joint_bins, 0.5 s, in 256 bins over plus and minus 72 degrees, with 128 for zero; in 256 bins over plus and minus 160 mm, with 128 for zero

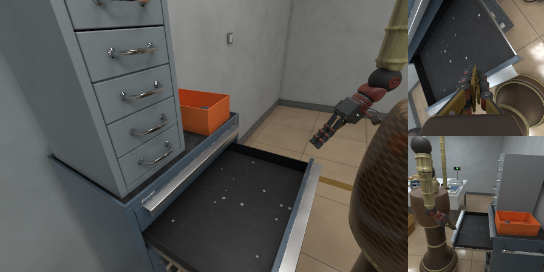R joints 20 27 53 102 81 37 -113, 395 41 193, 9 59 -80, 22 -79 -57, 0. Torso joints 460. Camera -155 561 606, 86 -14 -49, -19 -98 -6

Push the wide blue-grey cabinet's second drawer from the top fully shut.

155 146 139 115 135 130 126 0 128
